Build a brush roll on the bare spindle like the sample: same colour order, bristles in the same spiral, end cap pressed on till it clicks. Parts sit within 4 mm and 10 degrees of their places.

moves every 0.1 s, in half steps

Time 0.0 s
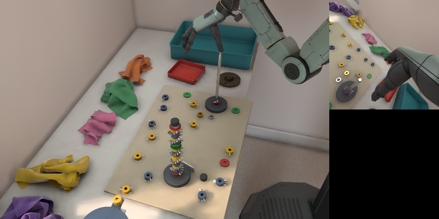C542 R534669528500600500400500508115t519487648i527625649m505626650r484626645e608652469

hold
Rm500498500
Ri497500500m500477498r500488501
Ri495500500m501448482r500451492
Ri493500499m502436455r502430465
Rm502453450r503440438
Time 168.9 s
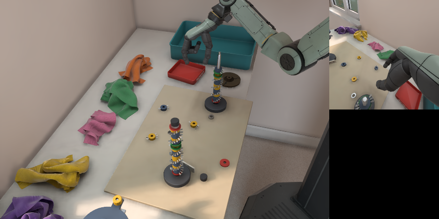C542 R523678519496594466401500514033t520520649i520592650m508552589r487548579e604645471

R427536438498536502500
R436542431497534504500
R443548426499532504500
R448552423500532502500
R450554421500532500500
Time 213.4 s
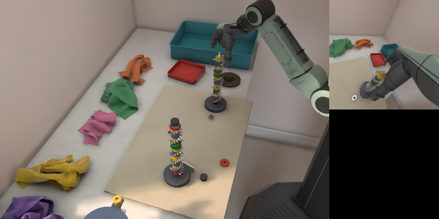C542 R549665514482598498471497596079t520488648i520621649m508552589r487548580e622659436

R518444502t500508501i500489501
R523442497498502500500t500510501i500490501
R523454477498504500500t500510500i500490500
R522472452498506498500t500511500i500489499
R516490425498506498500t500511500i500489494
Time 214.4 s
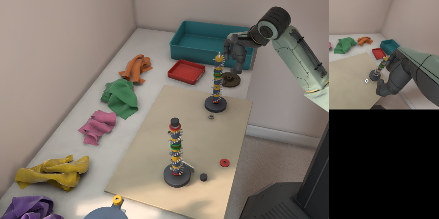C542 R552659484481598499483497598031t521520635i522589631m508552589r487548580e631660426

R470558419497514504500t501504493i500499499
R470562423497514504500t499501501r500500499
R469568429497516504500t500505499i501496499m500500498r500501497
R473572432497516504500t500501499i500499500m500500501r500501500
R477574432497516504500t500501499i500498500m500500501r500500501
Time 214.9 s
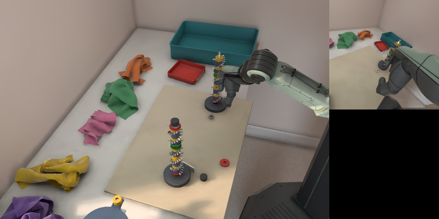C542 R544677463478597502498498600025t521525630i523586630m508552588r487549578e639660425

R482576435497516506500t501499498i500502500
R488578436497514506500
R492580436497512506500i500502500
R498580439497512506500
R504582440497510506500
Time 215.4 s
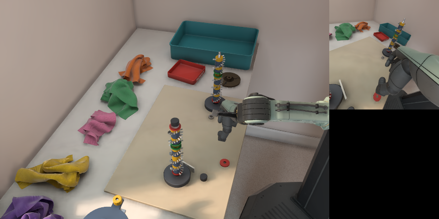C542 R541701444473596505513498599027t522524628i522588630m508552590r487548580e640660427

R508582442497508506500
R513584447499506508500
R516582458499504510500
R516576470499502510500
R512558487499498508500
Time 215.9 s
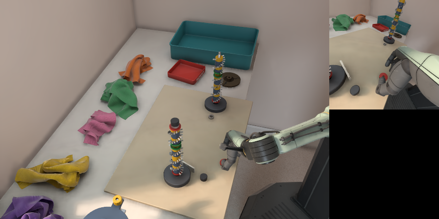C542 R544723432465593507518499598027t522524628i522588630m508552590r487548580e642660429

R508542499499496506500
R504524503
hold
R500500500
hold
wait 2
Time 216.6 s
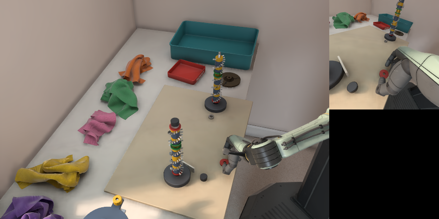C542 R545728432463593506516500599027t522524628i522588630m508552590r487548580e643660430

R501506504
R501514506
R503518506
R501518506
R501516504
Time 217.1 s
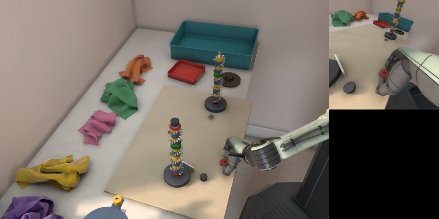C542 R545731434463593506516500599027t522524628i522588630m508552590r487548580e643660430

R502512502
R500510502
R500512500
R500508500
hold
Rt500502500i500498500m500500499
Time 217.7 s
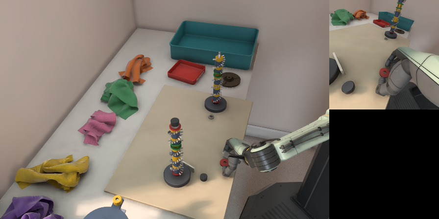C542 R546733434463593506516500599027t523524628i523588629m508552590r487548580e643660430

Rt500505500i500495500m500500497r500500497
Rt500508499i501492499m500500496r500500496
Rt500511498i501490498m500500496
R500506502500502500500t500512498i501492498m500500496r500500496
Rt500510499i501494499m500500496
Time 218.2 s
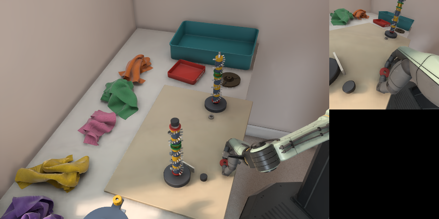C542 R545734434463593506517501599017t523531627i523580628m508553584r487548575e643660430

Ri501493499m500500496r500500497
R502506502t500509498i501492498m500500496r500501497
R502504502t500510497i501491497m500500496r500501497
R502492502t500511497i501490497m500500497r500501497
R502474502m500501497r500501497
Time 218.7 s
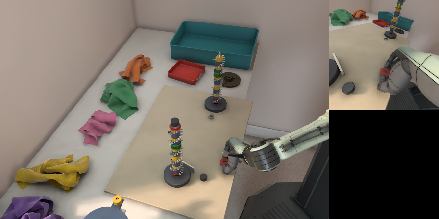C542 R546733434463593506517500599016t523532628i523580630m508553578r487550570e643660430

R497454508500508500500t501510497i502491497
R493440519500518500500t501506498i501495498m500501498r500501498
R487430537502520502500t501507497i501493497r500502499
R485426553502518502500t501508497i501492497
R490428563502514500500t500510496i501491496
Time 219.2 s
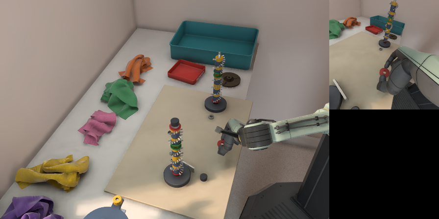C542 R543714444463592511531501595016t523532629i523580630m508554576r487552568e642660428

R495432570502510500500t501511496i502490496
R500436575502508502500
R504438577
R508440578504504503500
R514440576504504503500
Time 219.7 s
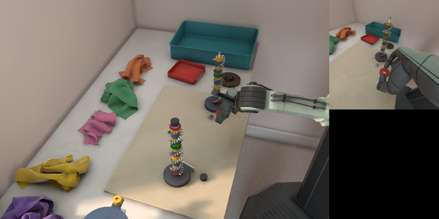C542 R544696465463592513536501593016t523532629i524580630m508554576r487552568e642660426

R520442577503504504500
R524442576
R527442574504502503500
R529440574504504503500
R527438572504506503500
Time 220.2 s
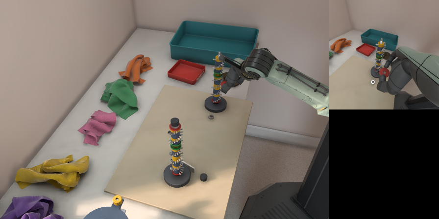C542 R550679486460590515538501592016t523532629i524580630m508554576r487552568e642660423

R523436570502506500500
R513436570500508498500
R505438571501510496500
R498452564499510494500
R495466556499508494500
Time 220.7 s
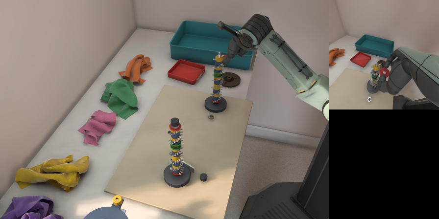C542 R553664505464592517545501589016t523532629i524580630m508554576r487552568e627660429

R497478542499506494500t501510496i501492497
R501488526t500506497i500495498
R500494512t500505498i500496499
hold
hold
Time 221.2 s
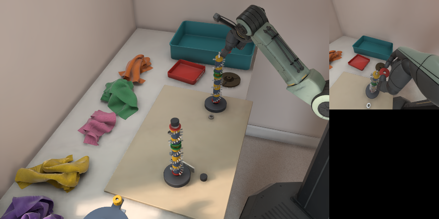C542 R553661510466593517547501588016t523532629i523580631m508554576r487552568e621659433

R500500500
hold
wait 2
R491500505502502500500
R483500510504502501500
R480502514506500501500
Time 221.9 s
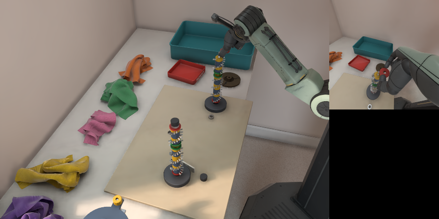C542 R551661511466592519548500588016t523532629i523580631m508554576r487552568e619659434

R480504514
R485506510504500501500
R489506507
R496508503
R500508502
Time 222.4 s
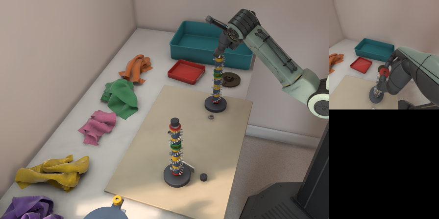C542 R547663514466592522548497588016t523532629i523580631m508554576r487552568e618659435

R500512500
R500514500
R500516500
R500516500
R500518500
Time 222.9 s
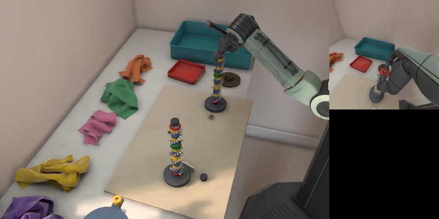C542 R547667514466592522548497588016t523532629i523580631m508554576r487552568e620659434

R502520500
R502514500i501495498
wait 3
Rt500502499i500498499
R500502502t499500500i499500500
Rt500499500i500501500
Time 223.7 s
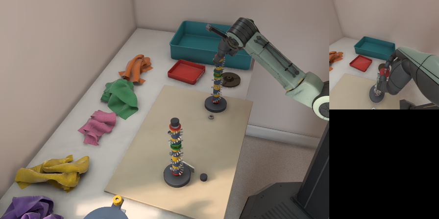C542 R547670514466592522548497588016t523532629i523580630m508554576r487552568e621659433

hold
R500500500t500498500i500502500
R500496500t500498500i500502500
R504484497t500498500
R511470493m500499505r500498504
R519458490m500498508r500499506
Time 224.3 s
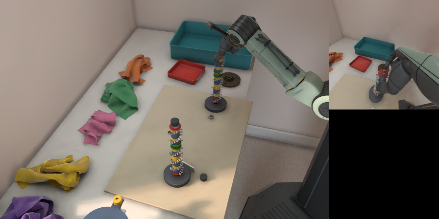C542 R548668513466592522548497588020t523529629i523583630m508554576r487552568e621659433

R528456487500498500500t500501500m500498509r500499506
R536476485498500498500m500500507r500499506
R545504482496506497500m500501506r500498505
R545538478496516497500r500498505
R537566477497524496500
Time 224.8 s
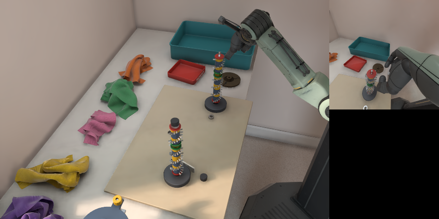C542 R559664509468592522552498585019t523530629i523583631m508553589r487549578e626660430

R524586473497528496500
R510594471497530496500t499500500
R494596469495530495500
R480594467493528495500
R466590469493526495500
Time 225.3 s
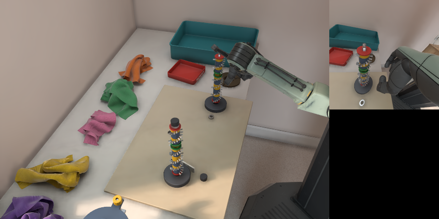C542 R561690500479594526573498568019t522530629i523583631m508553589r487548579e629660428

R455586472493524495500
R449580477489522494500
R444572483487522494500
R445562491485520494500
R450556498483518494500
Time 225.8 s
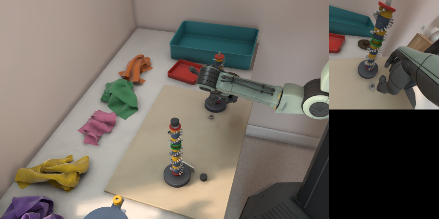C542 R548710495489597522586498552019t522530629i523583631m508553589r487548579e609657434

R455550502483518494500
R465544506483522494500
R473542507482524496500
R485536506484524496500
R496530503486524496500
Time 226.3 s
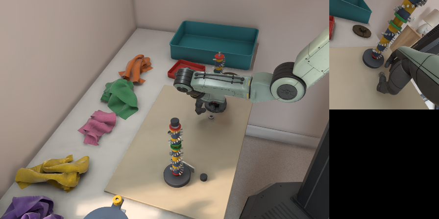C542 R538724495499600507595499530019t522530629i523583631m508553589r487548579e588648445

R500520502488520498500
R502512500492516501500
R502506498496510501500
R502504498
hold
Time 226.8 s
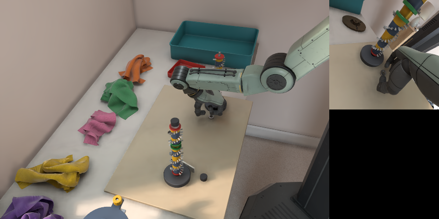C542 R539728495500600500598500518019t522530629i523583631m508553589r487548579e583644449

hold
hold
R504506499
R509514495
R511518495
R509518495
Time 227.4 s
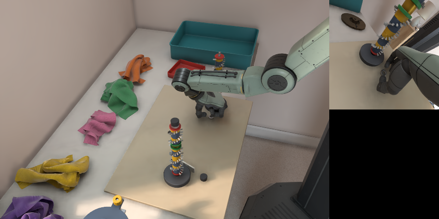C542 R540730494500600500598500518019t522530629i523583631m508553589r487548579e584644449

R506516497
R502514498
R500510500
R500510500
hold
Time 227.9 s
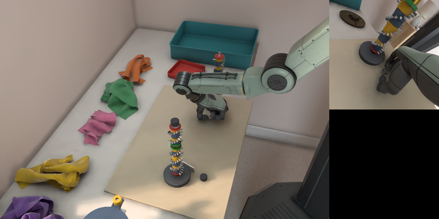C542 R541733494500600501598500518019t522530629i523583629m508553589r487548579e583644449

Ri499500501
Ri499500502
R498508500498498500500
hold
Rt501499500
Rt501501500
Rt500505500i500496501
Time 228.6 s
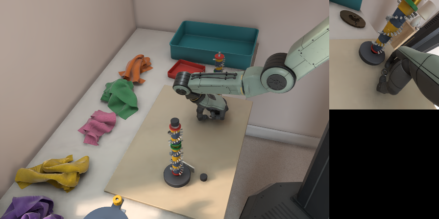C542 R541733494500600500598500518019t522530628i523583629m508553589r487548579e583644449

hold
hold
Ri500496501
hold
Rt500502500
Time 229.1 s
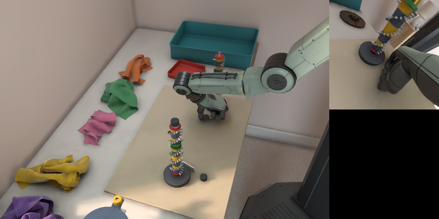C542 R541733494500600500598500518014t522534629i523581630m508553589r487548579e583644449

Rt500502500i500496501
Rt500502500
Rt500502500
Rt500502500i500496501
Rt500502500i500500501
Rt500502500
hold
Ri500500501
R498508500t500499500i500501501
Rt501502498i501495499m500500499r500500499
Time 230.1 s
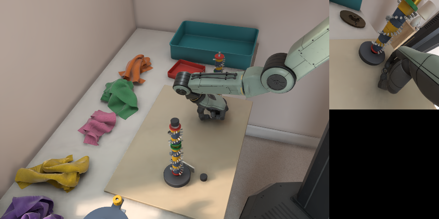C542 R541733494500600500598500518011t522538628i523582629m508553589r487548579e583644449

Rt501509496i502489497m500500496r500500496
Rt502514494i503484495
Ri502488496m500500496r500500496
Rt502512495i502488496m500500496r500500497
R498506500500500500500m500500496r500500497
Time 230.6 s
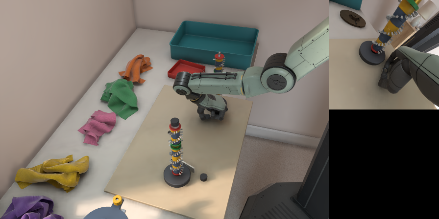C542 R541734494500600500598500518005t523541627i524578628m508553583r487548574e583644449

R498502500t502512494i502487495m500500496r500501497
R500490500i502486495m500500496r500501497
R500474500500498500500
R502462500502488500500t502514493i502486494m500500497r500501497
R506460499504476503500
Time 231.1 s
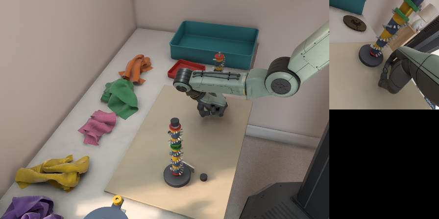C542 R541729494500600501598500522005t523541628i524577629m508553578r487550570e586646447

R514464498506470503500i502486494m500501498r500501498
R518468498506466501500
R520472501506464501500t502515492r500502499
R522474503506464503500
R524474503506464503500
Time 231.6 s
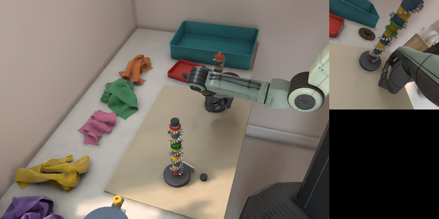C542 R546720494496600505586501552006t522541628i524577629m508554576r487552568e602655439

R526474503506464503500
R527474508504464503500
R529470510504464503500
R531468512504464503500
R532464514504464503500
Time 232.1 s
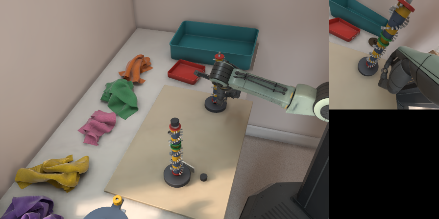C542 R553712497492600506563501578006t522541628i524577629m508554576r487552568e620659431

R534458517504464503500
R534452519502466502500
R535446525502466500500
R535438529502464500500
R532428530500464498500
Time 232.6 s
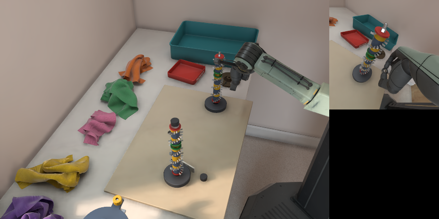C542 R563695504489599503529500596006t522541628i524577629m508554576r487552568e634660425

R528418532501464496500
R516412530501466496500
R503410525499466494500
R480418516499466490500
R459428509502468488500
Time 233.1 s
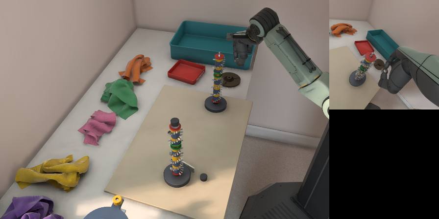C542 R563672510494600500496500600006t522541628i524577629m508554576r487552568e629660430

R445440507501472490500
R445454507501480492500
R459470505501488494500
R475482503498494498500
R488490502
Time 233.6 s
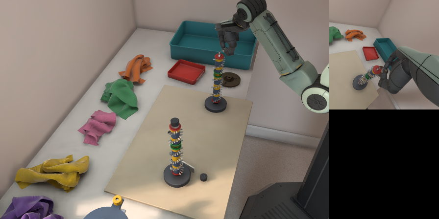C542 R553662511500600500482500598006t522541628i524577629m508554576r487552568e616658440

hold
hold
R500500500
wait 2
R494498503500498498500
R487500506499498496500
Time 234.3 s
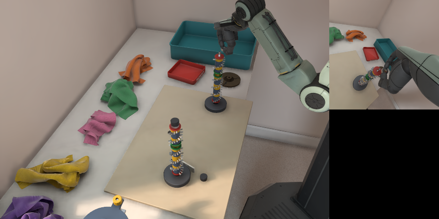C542 R552662512501600500481501598006t522541628i524577629m508554576r487552568e614657441

R485502506497500496500
R485506506497500496500
R489508507497500496500
R493510505
R498510502
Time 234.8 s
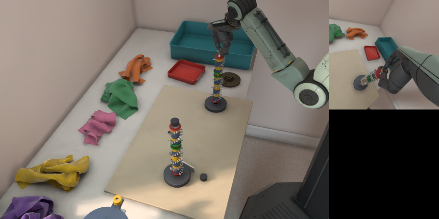C542 R548664513504600497481504598006t522541628i524577629m508554576r487552568e610656443

R500510500
R500512500
R500514500
R500514500
R500514500
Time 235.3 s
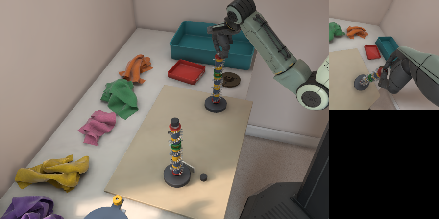C542 R548667513504600497482504598006t522541628i524577629m508554576r487552568e612657442

R500514500
R500516500
hold
hold
hold
R500504500t501508496i501493497
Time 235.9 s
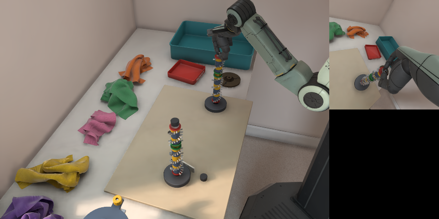C542 R548669513504600497481503598006t522540628i524576629m508554576r487552568e613657441

Rt499500500i500499500
R500504502498500498500t500499500i500501500
Rt500499500
Ri500502501
R502500500t500499500
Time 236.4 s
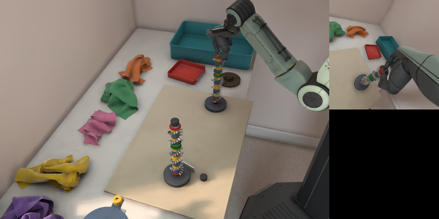C542 R548669513505600497481504598008t522538628i524577629m508554576r487552568e613657442

R502486500t500494502i499506501m500500501r500500501
R500472498t500489500i498510501m500499506r500498505
R497460494500500502500t500491500i498507501m500500507r500499506
R496456483i499502500m500500507r500499506
R491470459500500502500t500499500i500499500m500500507r500499506
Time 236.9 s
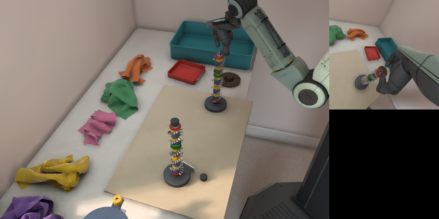C542 R548660511503600497482504598022t522528629i522586630m508553584r487551574e610656443

R484488435m500499506r500498505
R480504419500500502500r500498504
R478516408500500502500
R478526404500498502500m500500501
R478532406499498504500r500500501
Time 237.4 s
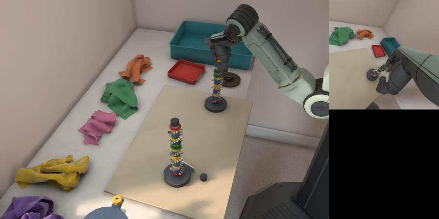C542 R543663489502600498481503598021t522528629i522585630m508552589r487548579e614658434

R478538408
R480542409497500504500
R481548413497500506500
R481554417497498506500
R484564423497500506500
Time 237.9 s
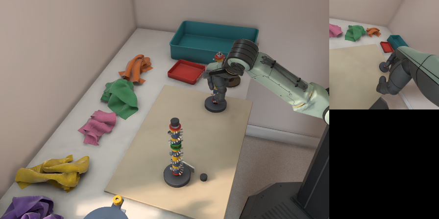C542 R537677462497600498480502598021t522528629i522585630m508552590r487548580e623660427

R485570429499500508500
R484576433499500510500
R484578435497500510500
R484576435497500510500
R483574431499500508500
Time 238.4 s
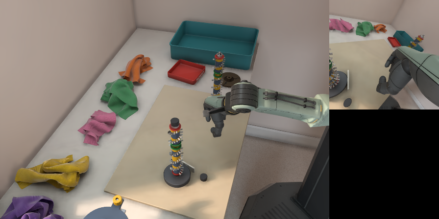C542 R533698443489599497481500598021t522528629i522585630m508552590r487548580e632660426

R481570429499500506500
R479568427497500506500
R477566426497500506500
R479566427497500506500
R482564433497500504500
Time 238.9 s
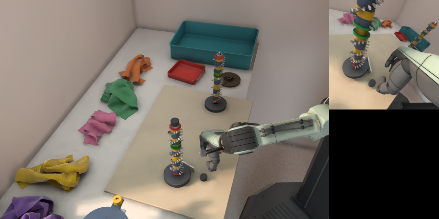C542 R527717423484599497482500598021t522528629i522585630m508552590r487548580e628660424

R485558446497500504500
R489548464497500504500
R494536483499500504500
R499520494
R500508498
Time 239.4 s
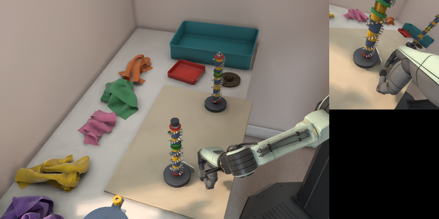C542 R525727416482598497482499598021t522528629i522585630m508552590r487548580e624660422

hold
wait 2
R501506504
R501514508
R501518508
R501518506
